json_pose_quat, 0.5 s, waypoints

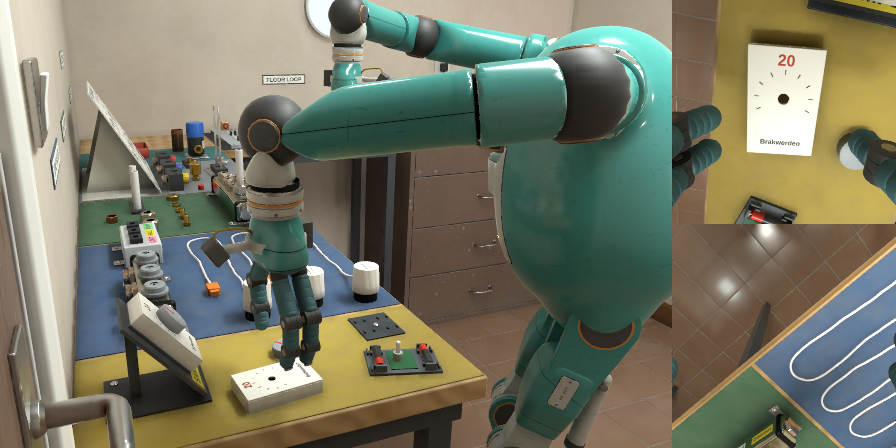R 438 43 203, 0 0 -100, 0 100 0, 126, tips 0 -75 146, 12 74 147, -12 74 147. L 357 617 71, 0 -1 -100, 73 -69 1, 78, tips 0 49 146, 12 -45 147, -12 -47 147. Camera 125 1182 399, 27 -91 -30, -96 -28 1
{"right": {"position": [0.438, 0.043, 0.203], "rotation": [0.000, 0.000, 1.000, 0.000], "gripper": 0.126, "thumb": [0.000, -0.075, 0.146], "index": [0.012, 0.074, 0.147], "middle": [-0.012, 0.074, 0.147]}, "left": {"position": [0.357, 0.617, 0.071], "rotation": [0.004, 0.919, 0.395, 0.000], "gripper": 0.078, "thumb": [0.000, 0.049, 0.146], "index": [0.012, -0.045, 0.147], "middle": [-0.012, -0.047, 0.147]}}

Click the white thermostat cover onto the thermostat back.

{"right": {"position": [0.437, 0.042, 0.203], "rotation": [0.000, 0.001, 1.000, 0.000]}, "left": {"position": [0.359, 0.620, 0.070], "rotation": [0.003, 0.925, 0.380, 0.003], "gripper": 0.072, "thumb": [0.000, 0.046, 0.146], "middle": [-0.012, -0.045, 0.147]}}
